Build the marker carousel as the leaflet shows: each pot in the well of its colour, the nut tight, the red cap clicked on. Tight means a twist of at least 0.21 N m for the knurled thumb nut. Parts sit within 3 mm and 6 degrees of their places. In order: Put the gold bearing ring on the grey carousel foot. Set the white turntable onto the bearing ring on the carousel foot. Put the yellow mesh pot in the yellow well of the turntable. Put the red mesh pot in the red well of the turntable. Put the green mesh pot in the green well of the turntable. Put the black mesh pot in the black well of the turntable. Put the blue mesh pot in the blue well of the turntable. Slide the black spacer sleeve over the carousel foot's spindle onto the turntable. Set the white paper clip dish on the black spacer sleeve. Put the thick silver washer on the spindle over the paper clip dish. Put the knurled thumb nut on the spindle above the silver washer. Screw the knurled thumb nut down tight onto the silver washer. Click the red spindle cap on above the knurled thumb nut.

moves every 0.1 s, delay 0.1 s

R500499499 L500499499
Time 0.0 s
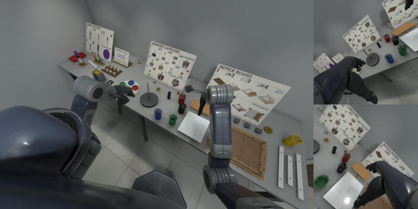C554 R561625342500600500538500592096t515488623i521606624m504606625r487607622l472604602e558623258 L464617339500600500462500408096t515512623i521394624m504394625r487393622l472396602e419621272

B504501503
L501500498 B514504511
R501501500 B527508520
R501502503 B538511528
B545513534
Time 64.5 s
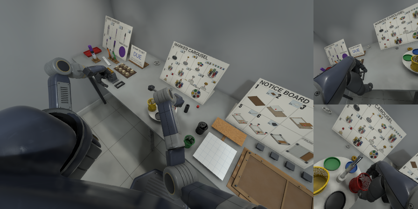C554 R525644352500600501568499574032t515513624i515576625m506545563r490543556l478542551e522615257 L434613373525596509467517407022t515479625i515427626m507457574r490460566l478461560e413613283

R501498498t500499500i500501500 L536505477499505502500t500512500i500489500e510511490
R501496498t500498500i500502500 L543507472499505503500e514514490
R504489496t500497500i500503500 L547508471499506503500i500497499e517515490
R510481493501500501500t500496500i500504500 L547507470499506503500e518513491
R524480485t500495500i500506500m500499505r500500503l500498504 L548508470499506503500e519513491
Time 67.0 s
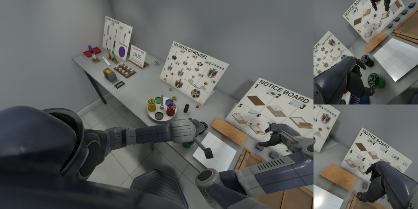C554 R621622295497598518567489574041t515508624i515585625m506544574r490540566l479539560e551626252 L545639304500600501424500435041t515492625i515415625m506457574r490460566l478461560e456625296

R544492472502500500500
R545492472502500500500e540482521
R545493472502500500500e542481515 L499500499
R544493472502500499500e544481508
R544492472502500499500e545481503
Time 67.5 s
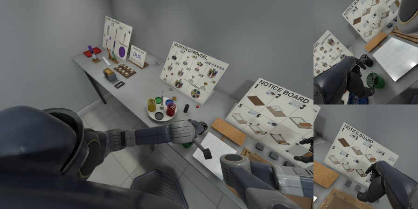C554 R644618282496598522566487574041t515508624i515585625m506544574r490540566l479539560e572618264 L545641304500600500424500435041t515492625i515415625m506457574r490460566l478461560e455626294

R544492473503500500500
R542492473
R536493477502500500500
R528495482
R518496488501500499500
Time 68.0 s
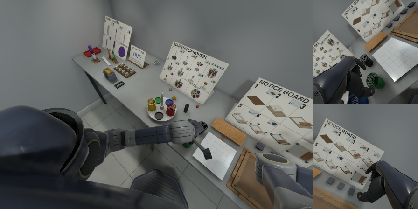C554 R668614268494596526566484574041t515508624i515585625m506544574r490540566l479539560e595607262 L545641304500600501424500435041t515492625i515415625m506457574r490460566l478461560e455626294

R509497493
R503497497
hold
R499499499
hold
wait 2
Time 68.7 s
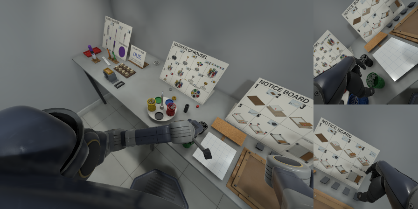C554 R673614265495596526566483573041t515508624i515585625m506544574r490540566l479539560e601604260 L545641304500600500424500435041t515492625i515415625m506457574r490460566l478461560e455626294

R497499500
L498500500
R497499500
R498499500
hold
hold
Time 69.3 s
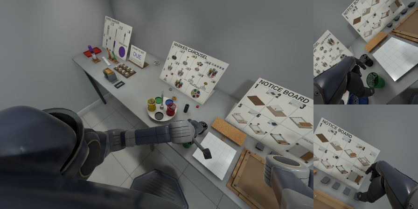C554 R672614265495596526566483573041t515508624i515585625m506544574r490540566l479539560e600604260 L545641304500600501424500435041t515492625i515415625m506457574r490460566l478461560e455626294

L498505500
L498512500
L498520499499500500500
L498523499
L498518500
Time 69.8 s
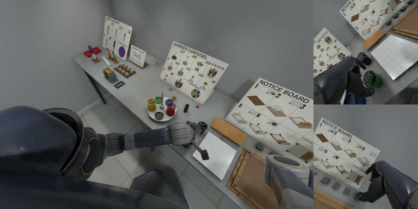C554 R672614265495596526566483573041t515508624i515585625m506544574r490540566l479539560e600604260 L545648304500600500424499436041t515492625i515415625m506457574r490460566l478461560e453627290

L499510499
L499505499
hold
L498499500500501500500
hold
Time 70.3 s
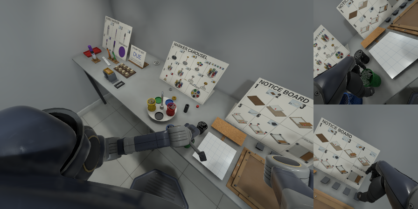C554 R672614265495596526566483573041t515508624i515585625m506544574r490540566l479539560e600604260 L545652304500600500423500436041t515492625i515415625m506457574r490460566l478461560e451629285

L499499499
hold
Lt500496500i500505500
Lt500495500i500506500
hold
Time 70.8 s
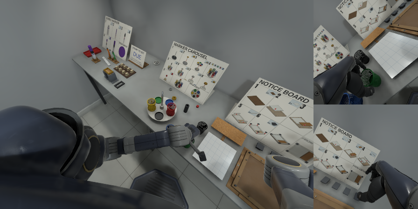C554 R672614265495596526566483573041t515508624i515585625m506544574r490540566l479539560e600604260 L545652304500600500423499436038t515490625i515417625m506457574r490460566l478461560e451629286

Lt500497500i500505500
Lt500497500i500505500
Li499500500
Lt500497500i500504500
Lt501491499i501509499m500500497r500500497l501500498
L499498500t501487498i502515498
